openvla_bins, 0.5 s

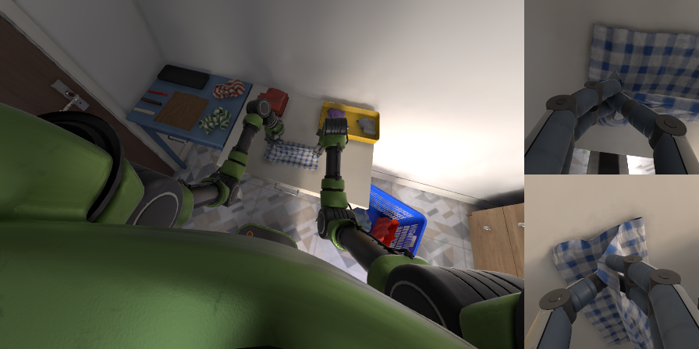R 274 -113 871, -11 51 86, -45 74 -50, 0, tips 0 -2 144, 12 2 146, -12 3 147. L 58 -168 894, 2 35 94, 98 19 -9, 0, tips 0 4 144, 12 0 146, -12 -3 146. Base. Camera 1610, 0 -39 -92

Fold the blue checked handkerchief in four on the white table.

136 116 156 108 122 123 0 128 128 128 128 128 128 128 128 128 134 118 156 116 127 133 1 128 128 128 128 128 128 128 128 128 128 128 128
